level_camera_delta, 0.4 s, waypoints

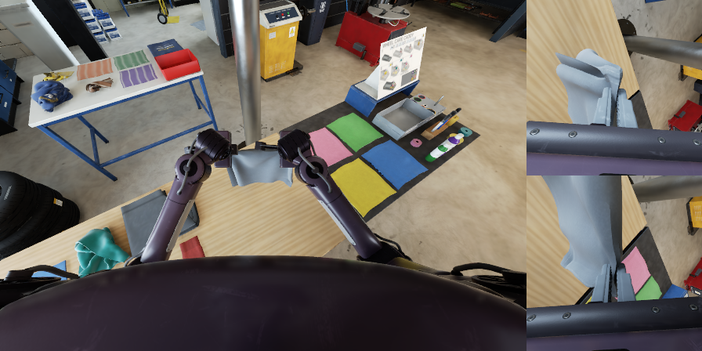R 76 514 419, 0 82 57, -1 -57 82, 7. L -127 514 419, 0 82 57, -1 -57 82, 7. Base. Head 0 58. Camera 1639, 0 85 53, 100 0 0

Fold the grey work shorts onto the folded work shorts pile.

R501499499500500500499 L500499499500500500499 B464581630
